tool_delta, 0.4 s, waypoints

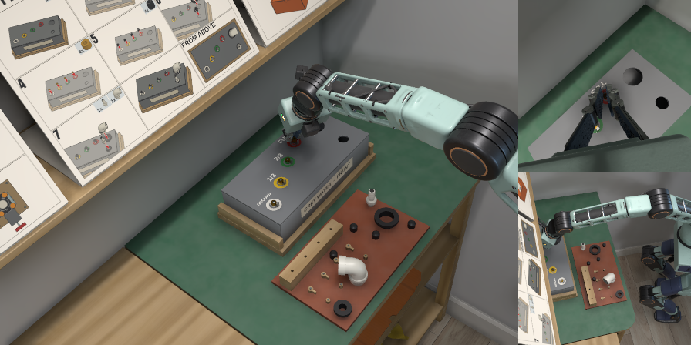R -11 950 1046, -18 85 49, 94 0 34, 10. Base. Camera 1871, -7 71 70, 100 10 0

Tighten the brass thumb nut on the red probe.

R499499497486500522515 B500500500
